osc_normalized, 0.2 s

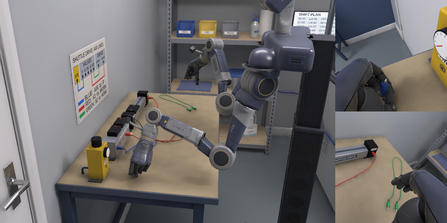R 460 -240 228, 15 15 -98, 71 -71 0, 96, tips 15 -12 123, 21 106 124, 4 106 125, -13 107 122, -28 104 102. L 514 387 20, 36 1 -93, 27 -96 9, 0, tips 16 -43 106, 19 -51 108, 7 -45 62, -10 -43 56, -22 -41 51. Base. Camera 0 1348 725, 33 -87 -38, -94 -35 0

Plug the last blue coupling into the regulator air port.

[0.000, 0.000, 0.000, 0.000, 0.000, 0.000, -1.00, 0.000, 0.000, 0.000, 0.000, 0.000, 0.000, 0.000, 0.000, 0.000, 0.000, 0.000, 0.000, 0.000, 0.000, 0.000, 0.019, 0.005, -0.043, 0.075, -0.006, -0.062, 1.00, 0.000, 0.000, 0.000, 0.000, 0.007, -0.003, 0.000, 0.000, 0.000, 0.000, 0.000, 0.000, 0.000, 0.000, 0.000, 0.000, 0.000, 0.000]
